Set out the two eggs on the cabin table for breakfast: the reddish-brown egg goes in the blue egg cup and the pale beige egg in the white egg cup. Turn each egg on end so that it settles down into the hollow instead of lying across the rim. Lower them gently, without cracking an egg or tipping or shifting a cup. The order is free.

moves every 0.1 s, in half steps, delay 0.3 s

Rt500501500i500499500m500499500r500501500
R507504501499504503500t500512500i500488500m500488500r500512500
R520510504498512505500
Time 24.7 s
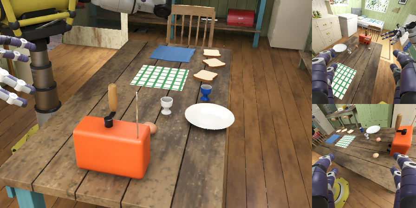C529 R392603488577553536525526407202t529383735i529616735m471616735r471384735e247625512 L459560632507540409401489488202t529617735i529383734m471383734r471617734e516606769

R535518508498522510500t500510499i500490499m500490499r500510499
R544524511499528512500t500506499i500490499m500490499r500510499
R551528512497530512500t500505500i500489500m500489500r500511500
R555528515497532512500t500506500i500488500m500488500r500512500
R556528516497532512500t500508500i500488500m500488500r500512500
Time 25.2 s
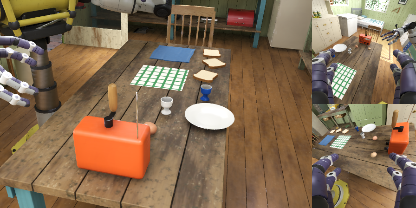C529 R399607489577559525510527404176t529398734i529600735m471600734r471400735e247624511 L459560632507540409401489488202t529617735i529383734m471383734r471617734e516606769

R554528517495530513500t500508500i500488500m500488500r500512500
R557532518495530513500t500508500i500488500m500488500r500512500
R557530518497530512500t500508500i500488500m500488500r500512500
R556530516498530514500t500509500i500488500m500488500r500512500
R553530515496530515500t500510500i500488500m500488500r500512500
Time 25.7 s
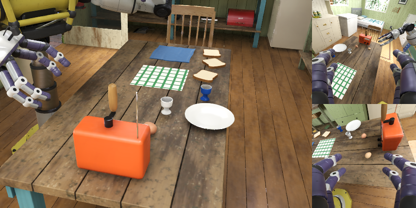C529 R412615491573569503482524405149t529409734i529583734m471583734r471417734e253622510 L459560632507540409401489487202t529617735i529383734m471383734r471617734e516606769

R555532515495532513500t500510500i500488500m500488500r500512500
R551532512495530513500t500510500i500488500m500488500r500512500
R549536511496530515500t500510500i500488500m500488500r500512500
R547538507496530515500t500511500i500488500m500488500r500512500e593502511
R544538504496530515500t500512500i500488500m500488500r500512500e592500513
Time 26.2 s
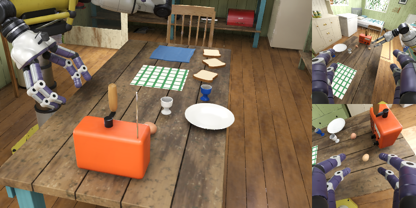C529 R427624494560578480450517415111t529426734i529562734m471562734r471438734e277621509 L459560632507540409401489487202t529617735i529383734m471383734r471617734e516606769

R540538502496532515500t500512500i500495500m500495500r500505500
R536538497496532515500t500512500i500496500m500496500r500504500
R532542494496532515500t500512500e579480515
R526540490495526513500t500501499i500495499m500495499r500506499e556470507
R517534488495518509500t500502499i500491498m500491498r500509498e535476504
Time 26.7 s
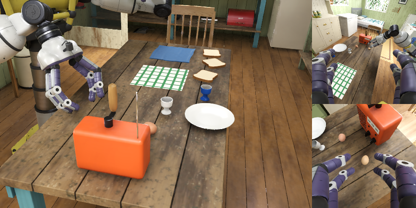C529 R437634494543584466428508431080t529443734i529549734m471549734r471451735e296620511 L459560632507540409401489487202t529617735i529383734m471383734r471617734e516606769

R509522491497510503500t500502500i500498500m500498500r500502500e517492503
R502510495t500507500i500496500m500496500r500503500e504498500
R500502500t500502501i500505501m500505501r500495501
R498500501500498500500
hold
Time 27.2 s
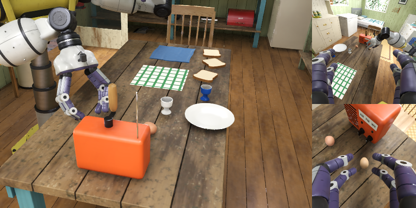C529 R441643491528586457416500445064t529453734i529543734m471543734r471458734e310616514 L459560632507540409401489487202t529617735i529383734m471383734r471617734e516606769

Rt500501500i500500501m500500501r500500501
R505508496t500505500i500496500m500496500r500504500
R510522489t500505500i500495500m500495500r500505500
R514534483t500501500i500499500m500499500r500501500
R513536481t500503499i500495499m500495499r500505499
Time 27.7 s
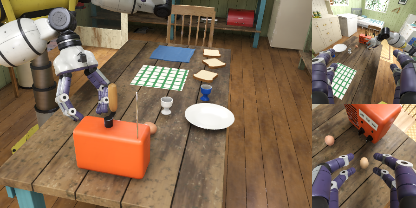C529 R441643491528586457417500445065t529455735i529545735m471545735r471455735e309616513 L459560632507540409401489488202t529617735i529383734m471383734r471617734e516606769

R510528484t500501500i500499500m500499500r500501500
R508520488t500504499i500495499m500495499r500505499
R503512492t500507499i500491498m500491498r500509498
R501506497t500501500i500498500m500498500r500502500
Rt500497501i500504501m500504501r500496501
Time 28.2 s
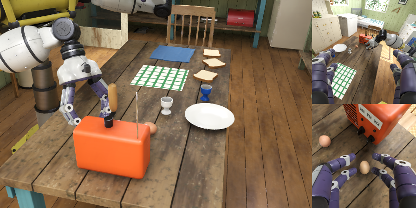C529 R445651487528586458417500445056t529459734i529540734m471540734r471460734e310618514 L459560632507540409401489488202t529617735i529383734m471383734r471617734e516606769

Rt500496501
Rt500500501i500501501m500501501r500499501
Rt500512500i500489500m500489500r500511500
R500502500
R500504500t500511500i500488500m500488500r500512500
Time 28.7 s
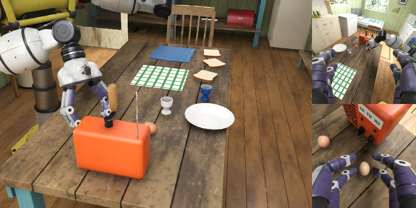C529 R445652487528586457417500445055t529460734i529540734m471540734r471460734e310618514 L459560632507540409401489488202t529617735i529383734m471383734r471617734e516606769

Rt500501499i500498499m500498499r500503499
R500506500t500501498i500497498m500494497r500506497
Rt500504498i500494497m500489496r500511496
Ri500493498
Rt500503499
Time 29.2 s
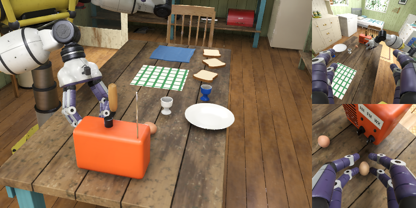C529 R445652487528586458417500445030t529472734i529528734m471532735r471469735e310619514 L459560632507540409401489488202t529617735i529383734m471383734r471617734e516606769

R500500500
R500498500
R500494500
R500486500
R499472498502502499500
R497458499505506498500
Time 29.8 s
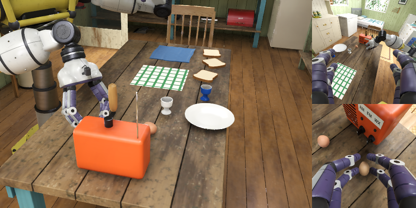C529 R445652487528586458417500445019t529477732i529521731m471531734r471469734e310618514 L459560632507540409401489488202t529617735i529383734m471383734r471617734e516606769

R497450497508510494500
R496448495512514492500
R498464495509512496500
R499484498
hold
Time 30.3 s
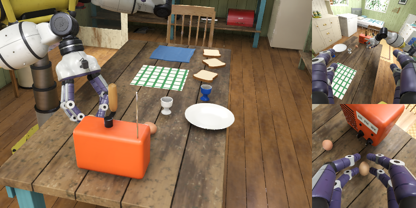C529 R444644486529587459415504448019t529477732i529521731m471531734r471469734e311615514 L459560632507540409401489488202t529617735i529383734m471383734r471617734e516606769

R500500500500500500500
hold
hold
hold
hold
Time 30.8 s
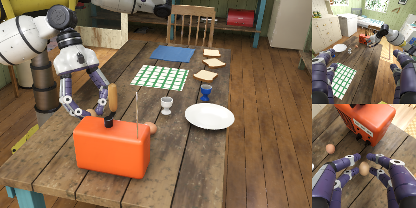C529 R444640486529588462412508453019t529477732i529521731m471531734r471469734e312613514 L459560632507540409401489488202t529617735i529383734m471383734r471617734e516606769

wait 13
R504490500508510494500e509506505
R510478502517520488500e519506509
R519470507524528485500
R527468512529534482500
R534472517531538481500
R539474522528538480500
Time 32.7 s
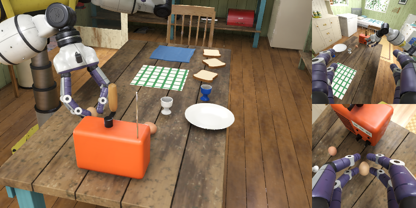C529 R445637486530589465409515460019t529477732i529521731m471531734r471469734e314614515 L459560632507540409401489488202t529617735i529383734m471383734r471617734e516606769

R545476526528538480500
R547480527528536480500
R552486531530538480500
R553488535529538478500e534528526
R557492538529538478500e534536531
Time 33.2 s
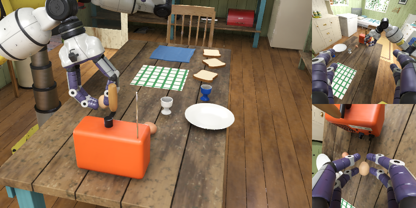C529 R454630492536591480407537500019t529477732i529521731m471531734r471469734e324614519 L459560632507540409401489487202t529617735i529383734m471383734r471617734e516606769

R559494539529538478500
R559498537528536479500
R558502542529536478500
R559504543529536478500
R558508542529538478500e525552541
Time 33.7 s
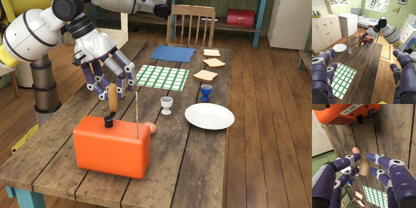C529 R470627502548587492423546545019t529477732i529521731m471531734r471469734e334620527 L459560632507540409401489487202t529617735i529383734m471383734r471617734e516606769

R558510542528538479500
R557514542528536479500
R554516541529536478500
R550516539529538478500
R548520538529538478500
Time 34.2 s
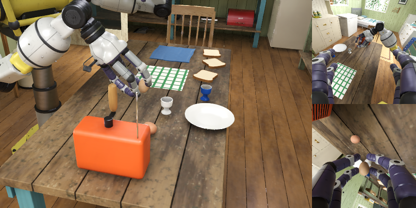C529 R488628514563578497458537583019t529477732i529521731m471531734r471469734e343634539 L459560632507540409401489487202t529617735i529383734m471383734r471617734e516606769

R544522535529538476500e513572562
R537526529529538476500
R532526527528536479500e496562548
R523524518519526485500e484536518
R516522510508516490500e485522507
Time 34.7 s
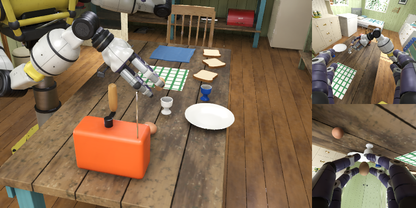C529 R500632523574567494492517598019t529477732i529521731m471531734r471469734e347646550 L459560632507540409401489488202t529617735i529383734m471383734r471617734e516606769

R509516505
R503506501499500498500
R498500501
hold
hold
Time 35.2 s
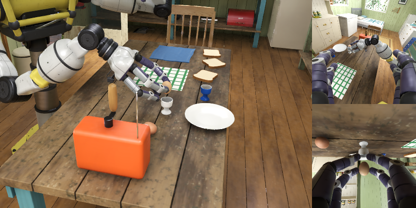C529 R507637527580559488515500599019t529476732i529521731m471531734r471469734e345656557 L459560632507540409401489488202t529617735i529383734m471383734r471617734e516606769

hold
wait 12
R499510498
R498520496
R500530496
R501532497
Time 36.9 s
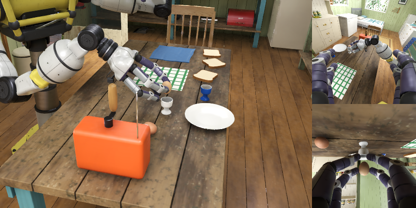C529 R507638527580559488514500599019t529477732i529521731m471531734r471469734e345656557 L459560632507540409401489488202t529617735i529383734m471383734r471617734e516606769

R502530499
R504526500
R504524500
R503518501
R500512500
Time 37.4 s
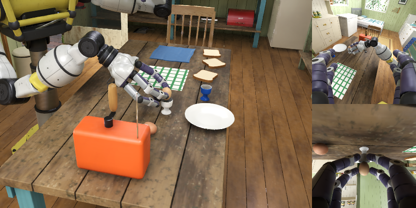C529 R507645527580559488514500599019t529477732i529521731m471531734r471469734e343659558 L459560632507540409401489488202t529617735i529383734m471383734r471617734e516606769

R500508500
hold
hold
hold
hold
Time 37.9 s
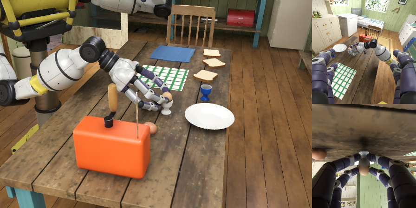C529 R507650527580559488514500599019t529477732i529521731m471531734r471469734e342661559 L459560632507540409401489488202t529617735i529383734m471383734r471617734e516606769

hold
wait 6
Rt500498500i500503500m500492497r500508497
Rt500489502i500512502m500501499r500498499
Rt500481502i500522503m500512500r500488500
Rt500481502i500522503m500515501r500485501
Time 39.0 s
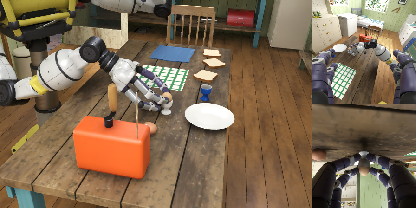C529 R507649527580559488514500599019t529476732i529521731m471531734r471469734e342661559 L459560632507540409401489488202t529617735i529383734m471383734r471617734e516606769

Rt500488501m500513501r500487501
hold
Rm500502500r500498500
hold
R497496499
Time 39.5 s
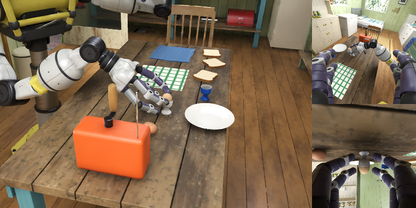C529 R507649527580559488514500599066t529454734i529546735m471546735r471454735e342661559 L459560632507540409401489488202t529617735i529383734m471383734r471617734e516606769

R492490501
R479478503
R467464504
R457452506
R449444508
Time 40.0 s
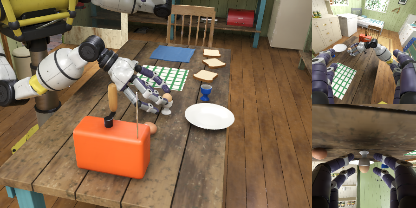C529 R505647527580559488515500599067t529453734i529546735m471547735r471453735e341661558 L459560632507540409401489488202t529617735i529383734m471383734r471617734e516606769

R457454506
R479476503
hold
hold
hold
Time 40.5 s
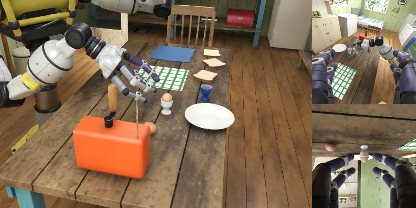C529 R495635529580558488515501599068t529453734i529546735m471547735r471453735e337661555 L459560632507540409401489488202t529617735i529383734m471383734r471617734e516606769

R499496483502508505500
R501496462507516510500e515466480
R501494445508524514500e512436453
R499494430508530518500e510414436
R498492422508532518500e512402435
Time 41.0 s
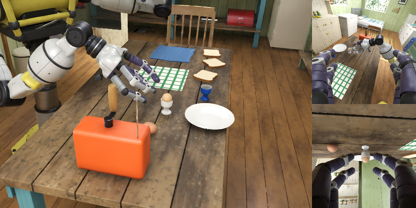C529 R495635525577562485520498598068t529453734i529546735m471547735r471453735e339657553 L459560632507540409401489488202t529617735i529383734m471383734r471617734e516606769

R496496423509532520500e514398443
R497500425508530518500e519396454
R499504430509530520500e524394465
R504514437509532520500e532394479
R506522447508530518500e541412499
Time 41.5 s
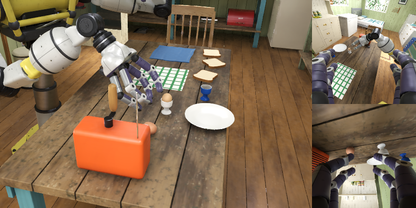C529 R494635506561574471546497589068t529453734i529546735m471547735r471453735e342638541 L459560632507540409401489487202t529617735i529383734m471383734r471617734e516606769

R509524463506524513500e536436508
R510524478504516509500e526454508
R507516490502508504500e512476503
hold
hold
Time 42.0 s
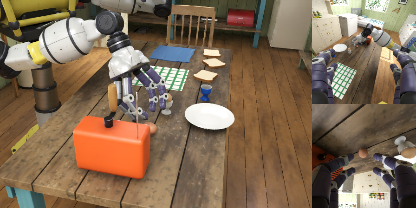C529 R495642491539585464569499572068t529453734i529546735m471547735r471453735e353611538 L459560632507540409401489487202t529617735i529383734m471383734r471617734e516606769

R500502500
hold
hold
R501500502
R503502501
